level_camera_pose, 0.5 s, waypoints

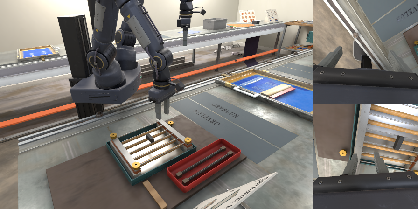R 12 415 680, 0 100 0, -64 0 -77, 39. L 150 213 1111, 0 100 0, -13 0 -99, 110. Base. Camera 544, -1 48 88, 100 3 0
R503604420500600500436500423039 L537553528500600500487500401110 B500500500

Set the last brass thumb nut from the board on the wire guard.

R511605438500600500536500407039
